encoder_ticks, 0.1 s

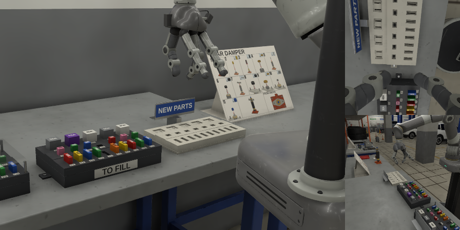R joints -46 37 -54 90 6 85 124, 623 85 1078, -3 -1 -100, -95 -31 3, 35, tips 0 -30 176, 30 124 157, 0 28 178, -30 123 159. Torso joints 778. Camera -499 547 1317, 89 -35 -29, -35 -94 4
1524,2469,1431,3066,2113,3014,3460,35,0,-30,176,30,124,157,0,28,178,-30,123,159,778

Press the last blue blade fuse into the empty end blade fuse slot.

done
